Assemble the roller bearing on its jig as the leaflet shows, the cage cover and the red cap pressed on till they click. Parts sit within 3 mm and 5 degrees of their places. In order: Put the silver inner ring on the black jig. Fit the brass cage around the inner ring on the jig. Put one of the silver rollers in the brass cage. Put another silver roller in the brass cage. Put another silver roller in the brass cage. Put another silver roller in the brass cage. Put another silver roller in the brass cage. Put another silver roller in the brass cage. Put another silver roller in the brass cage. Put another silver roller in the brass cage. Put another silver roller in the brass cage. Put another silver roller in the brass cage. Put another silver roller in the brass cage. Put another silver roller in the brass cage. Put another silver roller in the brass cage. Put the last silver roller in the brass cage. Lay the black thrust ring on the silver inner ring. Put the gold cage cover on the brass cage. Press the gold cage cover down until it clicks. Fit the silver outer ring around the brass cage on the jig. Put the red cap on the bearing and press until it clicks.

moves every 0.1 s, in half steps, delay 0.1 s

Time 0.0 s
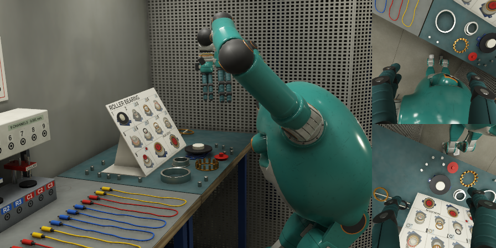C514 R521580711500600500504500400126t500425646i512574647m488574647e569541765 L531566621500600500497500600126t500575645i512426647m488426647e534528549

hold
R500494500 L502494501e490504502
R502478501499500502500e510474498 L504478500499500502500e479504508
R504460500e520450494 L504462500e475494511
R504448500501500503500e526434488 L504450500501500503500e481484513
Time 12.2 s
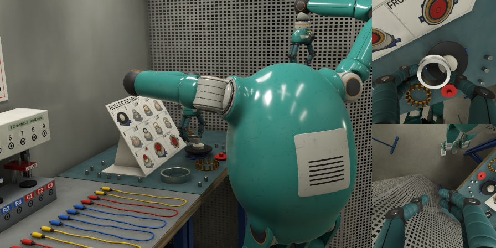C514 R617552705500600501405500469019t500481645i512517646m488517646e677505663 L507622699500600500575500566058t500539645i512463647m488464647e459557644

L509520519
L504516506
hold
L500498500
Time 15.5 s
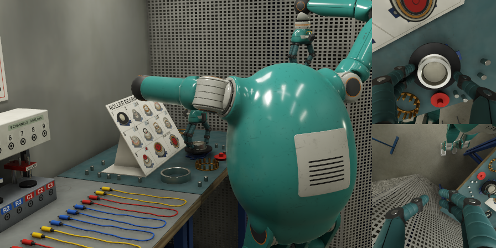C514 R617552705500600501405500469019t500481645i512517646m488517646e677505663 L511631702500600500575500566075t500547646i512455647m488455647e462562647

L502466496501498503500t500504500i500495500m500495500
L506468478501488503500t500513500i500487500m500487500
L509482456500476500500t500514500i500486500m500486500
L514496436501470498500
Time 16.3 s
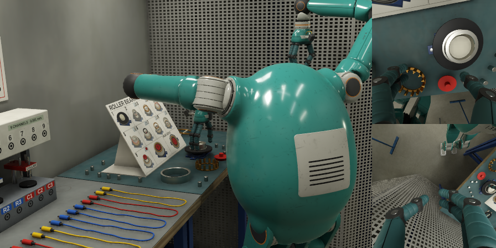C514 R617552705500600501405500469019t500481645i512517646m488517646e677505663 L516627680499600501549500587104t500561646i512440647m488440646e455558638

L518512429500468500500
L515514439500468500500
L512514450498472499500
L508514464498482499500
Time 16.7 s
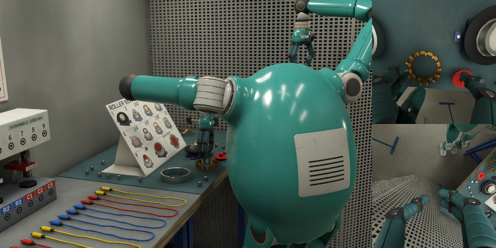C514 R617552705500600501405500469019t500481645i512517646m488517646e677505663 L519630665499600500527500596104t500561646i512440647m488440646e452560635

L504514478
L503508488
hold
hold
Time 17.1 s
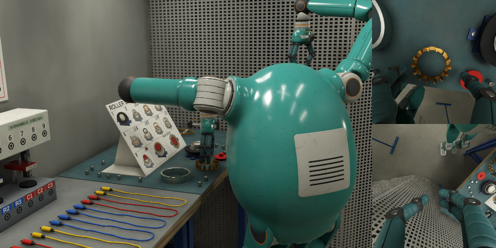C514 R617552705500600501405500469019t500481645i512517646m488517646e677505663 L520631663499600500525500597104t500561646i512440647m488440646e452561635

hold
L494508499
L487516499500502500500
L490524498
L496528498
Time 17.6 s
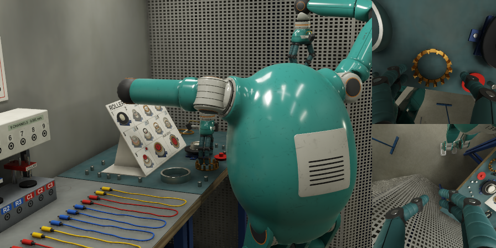C514 R616552705500600501405500469019t500481645i512517646m488517646e677505663 L518635663499600500526500597104t500561646i512440647m488440646e451563633

L500526500
L500518500
hold
L500502500
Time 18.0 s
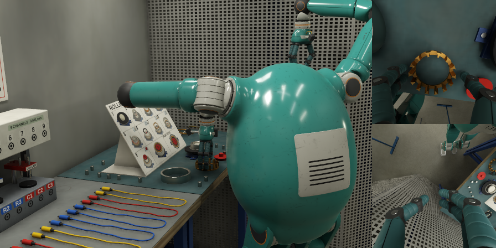C514 R617552705500600501405500469019t500481645i512517646m488517646e677505663 L518639662500600500526500597104t500561646i512440647m488440646e451566633

Lt500495500i500503499m500505500
Lt500494500
Li500504500m500506500
Li500505500m500506500
Li500506500m500506500
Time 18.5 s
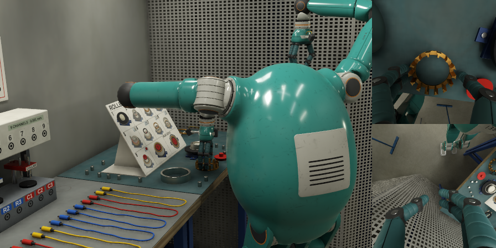C514 R617552705500600501405500469019t500481645i512517646m488517646e677505663 L518639663499600500526500597094t500556646i512444647m488446646e451566633

Lt500498500i500505500m500506500
Lt500497500i500505500m500501500
Lt500496500i500506500
Lt500496500i500501500
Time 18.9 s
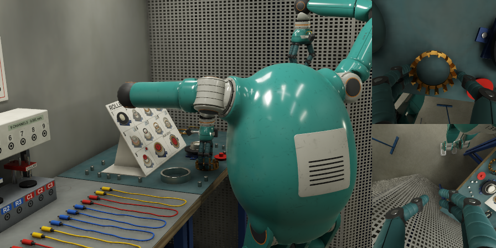C514 R617552705500600501405500469019t500481645i512517646m488517646e677505663 L518639662499600500526500597087t500554646i512450646m488449646e451566633

Lt500496500
Lt500499500i500502500m500502500
Lt500496500i500506500m500505500
Lt500492500i500509500m500508500
Lt500491500i500510500m500509500
Lt500489500i500511500m500509500
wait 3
L500492500
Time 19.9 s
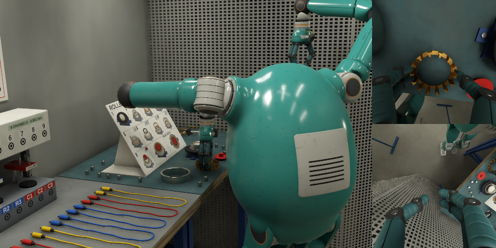C514 R617552705500600501405500469019t500481645i512517646m488517646e677505663 L518638662500600500526500597081t500551645i512453646m488452646e451566633

L499482502
L498460514500498500500
L495442531501494498500
L491438553501494498500e507456510
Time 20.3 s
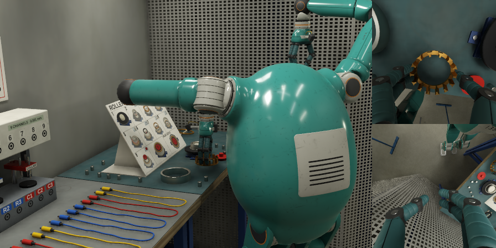C514 R617552705500600501405500469019t500481645i512517646m488517646e677505663 L518631666500600500524500597081t500551645i512453647m488452646e451561633

L485444575500494500500
L483454589500494500500
L483462594500494500500
L483470594500496500500
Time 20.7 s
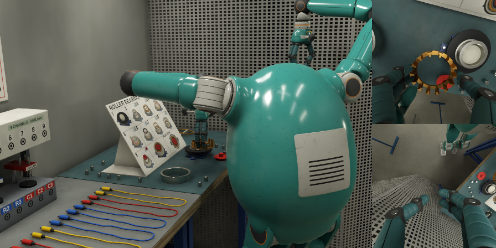C514 R617552705500600501405500469019t500481645i512517646m488517646e677506663 L514620684500600500520500598081t500551645i512453647m488452646e455555639

L484478592500496500500
L485498579500494500500
L488516563502494501500
L492526536
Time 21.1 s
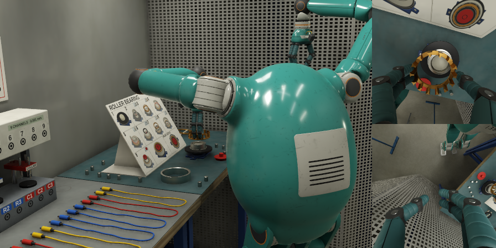C514 R617552705500600501405500469019t500481645i512517646m488517646e677506663 L511620702500600499516501599081t500551645i512453647m488452646e461556646

L496528514
L498518504
hold
hold
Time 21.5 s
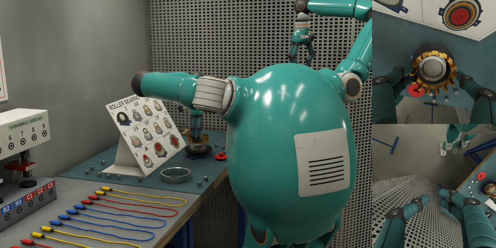C514 R617552705500600501405500469019t500481645i512517646m488517646e677506663 L510623704500600500516500599081t500551645i512453647m488452646e462559647

hold
L502504496500498500500
L503510493500496500500
L503510495
L501508498
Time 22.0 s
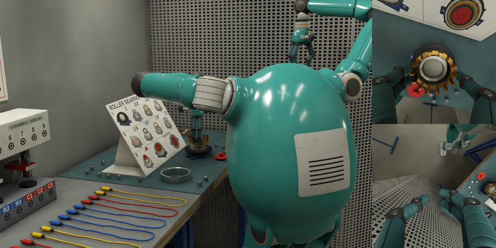C514 R617552705500600501405500469019t500481645i512517646m488517646e677506663 L511625703500600500514500599081t500551645i512453647m488452646e462559647

L500508500
L500508500
L500510500
L500514500
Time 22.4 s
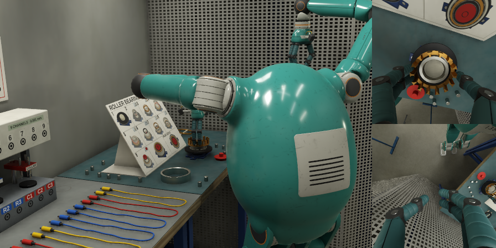C514 R617552705500600501405500469019t500481645i512517646m488517646e677506663 L511627703500600500514500599081t500551645i512453647m488452646e462560647

L500518500
L500520500
L500516500
L500510500
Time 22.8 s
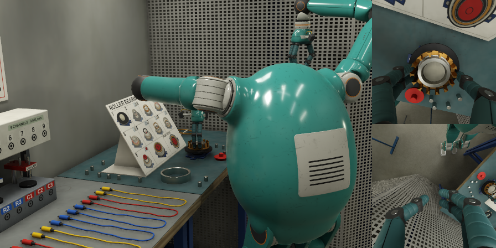C514 R617552705500600501405500469019t500481645i512517646m488517646e677506663 L511631703500600500514500599081t500551645i512453647m488452646e462563647

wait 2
Lt500491500i500507500m500506500
Lt500497500i500502500m500502500
Lt500501500i500499500m500499500
Lt500502500i500498500m500498500
Lt500503500i500497500m500497500
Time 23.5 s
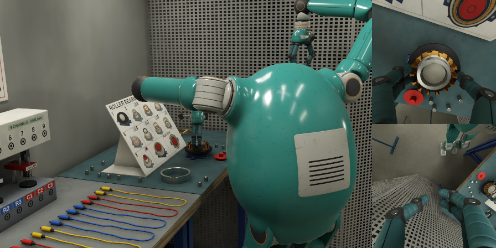C514 R617552705500600501405500469019t500481645i512517646m488517646e677506663 L511632703500600500514500599084t500553645i512451646m488451646e462563647

L500500500t500504500i500496500m500496500
Lt500505500i500493500m500493500
L500498500m500495500
Lt500501500
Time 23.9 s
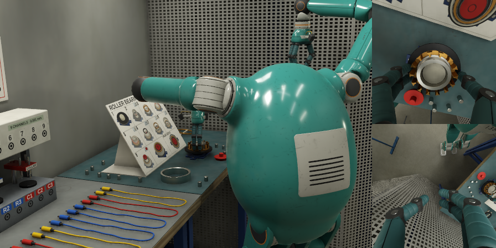C514 R617552705500600501405500469019t500481645i512517646m488517646e677506663 L511632703500600500514500599096t500558645i512445647m488445646e462563647

L502498501
hold
hold
L500478500t500499500i500501500m500501500
L497460497500498500500t500494500i500505500m500505500
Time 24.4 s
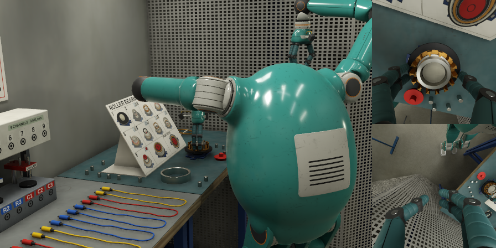C514 R617552705500600501405500469019t500481645i512517646m488517646e677506663 L511628703500600500514500599095t500557645i512444646m488444646e462562647

L482458476500492500500t500487500i500512500m500513500
L464468450500486500500t500489500i500512500m500513500
L447476429500484500500t500493500i500512500m500513500e447472434
L439484419498482499500t500496500i500512500m500512500
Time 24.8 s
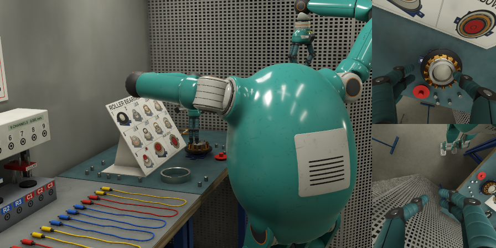C514 R617552705500600501405500469019t500481645i512517646m488517646e677506663 L504622693500600501505499600071t500545645i512457646m488458646e454556638

L435488412498482499500t500496500i500512500m500512500
L435490412500484500500t500494500i500512500m500512500
L437488413500484500500t500490500i500512500m500512500
L437488413497482501500t500488500i500512500m500512500
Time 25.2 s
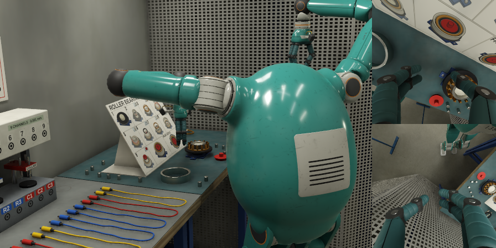C514 R617552705500600501405500469019t500481645i512517646m488517646e677506663 L490619674500600501492499600050t500539645i512471647m488472646e443552616

L435490412497482501500t500488500i500511500m500510500
L435490412498484499500t500488500i500505500m500505500
L435490412498484499500t500488500i500504500m500503500
L435490412500484500500t500497499i500503499m500503499
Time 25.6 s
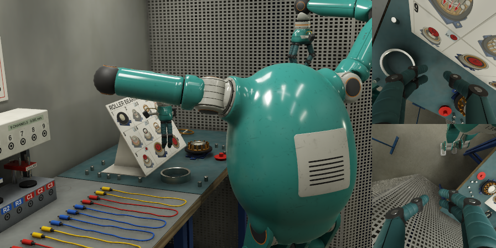C514 R616552705500600501405500469019t500481645i512517646m488517646e677506663 L475617655500600500479500598025t500523646i512480647m488481646e440545590

L437488413500484500500t500498500i500502500m500501500
L437488413498482499500t500498500i500501500m500501500
L437490413498482499500t500493498i500503499m500503499
L435490412500484500500t500499500i500501500m500500501
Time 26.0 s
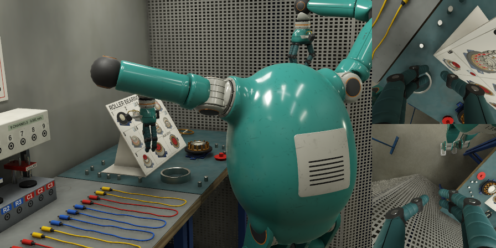C514 R617552705500600501405500469019t500481645i512517646m488517646e677505663 L461615636500600500466500594019t500519645i512483646m488483646e446535565

L435488412499484502500t500497499i500503499m500503499e551466409
L435490412497482501500t500502501i500499501m500499501
L431492417498482499500t500500501
L425496428498484499500t500501501
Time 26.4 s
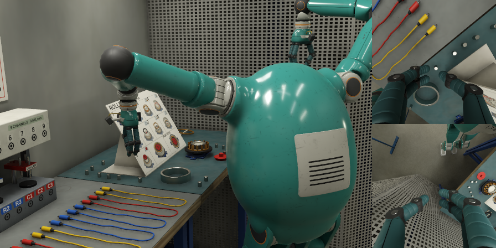C514 R617552705500600501405500469019t500481645i512517646m488517646e677505662 L447613617500600500454500589018t500519645i512483646m488483647e457528547

L418508468500484500500m500499500
L413522512499482502500
L421532551499482502500
L434534575499484502500
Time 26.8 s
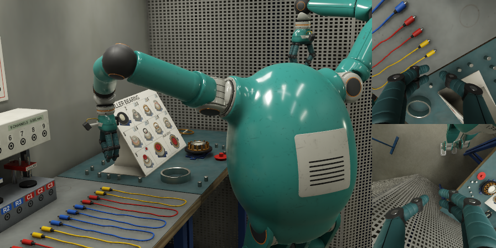C514 R617552705500600501405500469019t500481645i512517646m488517646e677505662 L429616617500600500443500582019t500519645i512483647m488482647e454530552

L443534586499484502500
L445534589500482500500
L446534587502482501500
L448536584501484503500
